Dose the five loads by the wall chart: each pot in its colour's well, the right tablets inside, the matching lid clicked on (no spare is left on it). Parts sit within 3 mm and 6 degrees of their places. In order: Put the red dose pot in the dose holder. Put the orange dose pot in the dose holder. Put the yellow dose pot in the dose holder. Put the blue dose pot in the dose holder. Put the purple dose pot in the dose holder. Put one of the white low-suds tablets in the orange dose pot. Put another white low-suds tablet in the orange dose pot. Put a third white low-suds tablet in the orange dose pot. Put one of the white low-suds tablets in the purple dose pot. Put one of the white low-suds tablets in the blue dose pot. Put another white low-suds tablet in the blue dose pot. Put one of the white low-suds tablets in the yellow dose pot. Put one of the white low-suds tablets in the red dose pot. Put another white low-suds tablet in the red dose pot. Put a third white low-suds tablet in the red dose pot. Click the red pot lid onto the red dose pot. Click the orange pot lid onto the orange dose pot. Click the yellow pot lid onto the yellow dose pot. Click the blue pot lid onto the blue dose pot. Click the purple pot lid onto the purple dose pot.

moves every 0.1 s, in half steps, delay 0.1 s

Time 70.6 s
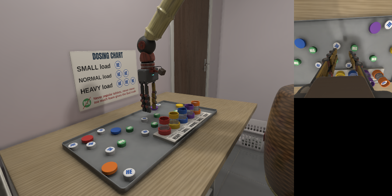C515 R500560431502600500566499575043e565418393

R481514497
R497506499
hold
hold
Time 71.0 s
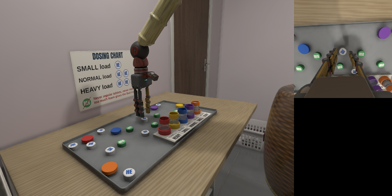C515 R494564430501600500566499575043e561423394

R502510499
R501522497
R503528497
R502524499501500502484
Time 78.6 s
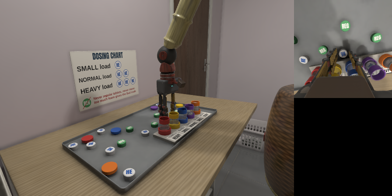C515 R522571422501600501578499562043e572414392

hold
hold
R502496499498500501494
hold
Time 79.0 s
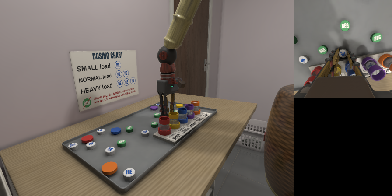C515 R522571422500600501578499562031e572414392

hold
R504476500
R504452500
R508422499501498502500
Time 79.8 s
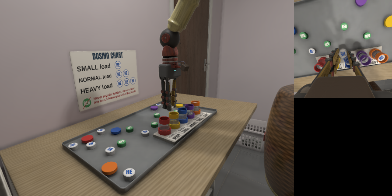C515 R525552421499600500575500566030e583402386

R557490482499482498500
R542516486499486498500
R521518493
R509512496
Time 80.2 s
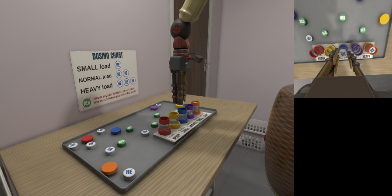C515 R535548418500600500567500574030e590396383

R506502498500498500500
hold
hold
hold
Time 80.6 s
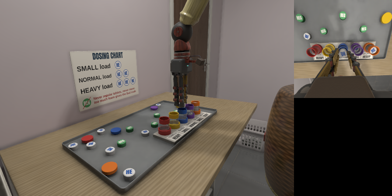C515 R536550417500600500566500575030e590397383

hold
R502504499
R503512497
R506516498
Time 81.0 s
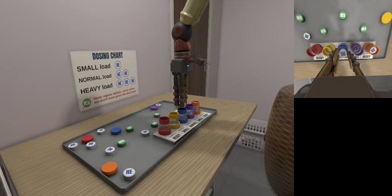C515 R536550417500600500566500575030e589397383

R504514498500500500513
R504508500
hold
hold
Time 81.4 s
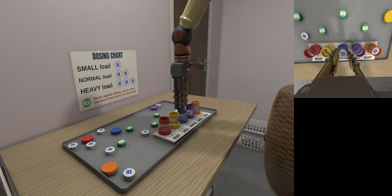C515 R536554417501600500566500575030e587399384

R502496499
hold
hold
hold
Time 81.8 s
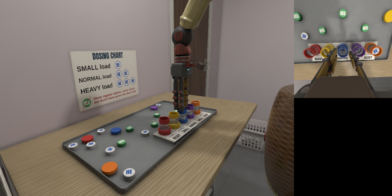C515 R536554417500600500566500575044e587399384

hold
R493484499
R476472495
R444470491
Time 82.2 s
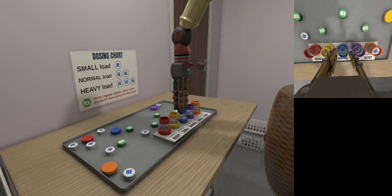C515 R536553417501600500566500575044e587399384

R418480485
R398490485
R395500484
R395504484
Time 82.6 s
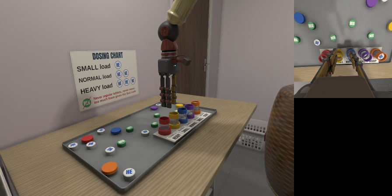C515 R520549414501600500566499575044e581401382

R396506481
R396506481
R397510483
R397512483
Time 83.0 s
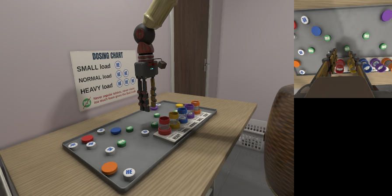C515 R497551411501600500566499575044e568410381

R397516483
R397516483
R397518483
R400522484
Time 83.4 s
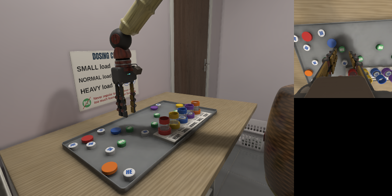C515 R475555407502600500566499575044e554422381

R404524485
R416526486
R432524490
R458520494
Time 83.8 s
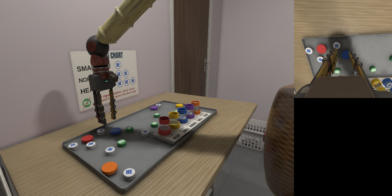C515 R454560404502600500566499575044e542438379

R481514497
R496504500
hold
hold
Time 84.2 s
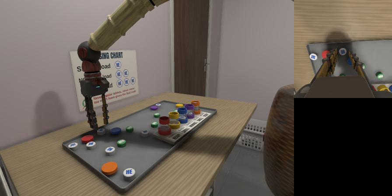C515 R448564403501600500566499575044e538445379

hold
R504510498
R503524497
R505530496
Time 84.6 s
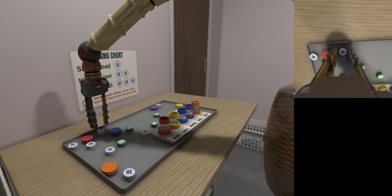C515 R448565403500600500566500575044e538446379

R504524498501500502483
R506514499
R504504500
hold
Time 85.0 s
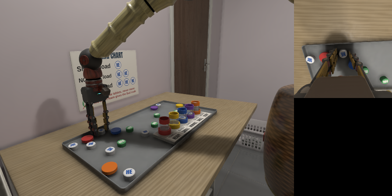C515 R448571403500600500566500575044e537449379

hold
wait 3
R504496498500500500495
hold
hold
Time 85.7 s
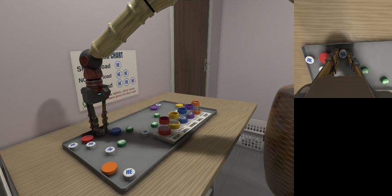C515 R448571403500600500566500575030e537449379

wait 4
R511476500
R520456500
R544440507
R575440511
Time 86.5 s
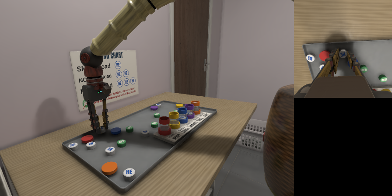C515 R449567403500600500566500575030e539445379

R597446517
R606452518
R610464518
R608468519
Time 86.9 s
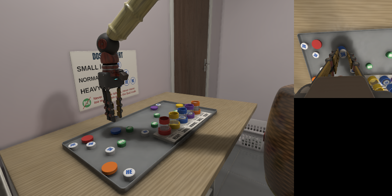C515 R467557406499600500566500575030e550426380

R610472518
R610474518
R612478517
R613480519
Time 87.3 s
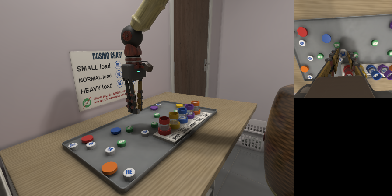C515 R489552409499600500566500575030e564412381

R613482519
R613484519
R613486519
R610492518
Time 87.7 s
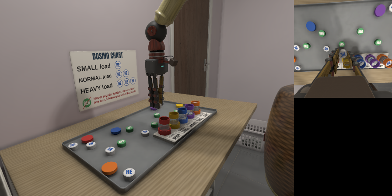C515 R512548413499600500566500575030e578403382

R598498515
R582504513
R554506509
R531508506
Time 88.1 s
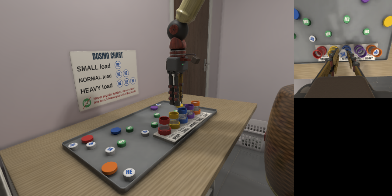C515 R532548416499600500566500575030e589397382

R512506503
hold
hold
hold
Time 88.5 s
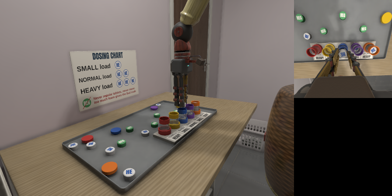C515 R536550417500600500566500575030e590397383

R506502498
R505510496
R505516496
R502514499500500500513
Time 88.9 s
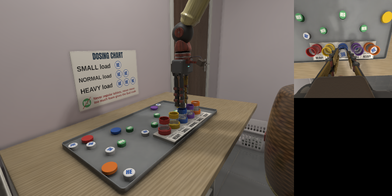C515 R537551417500600500566500575030e589398383

R503508501
R503502501
hold
hold
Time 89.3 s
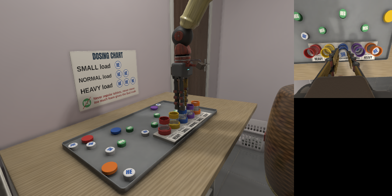C515 R536554417500600500566500575030e588399384

hold
hold
hold
hold
R496484495
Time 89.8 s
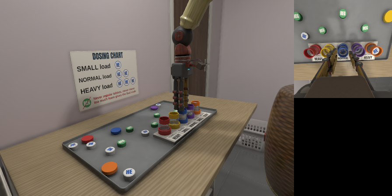C515 R536554417500600500566500575043e588399384

R482470488
R455468476
R434476463
R417490455
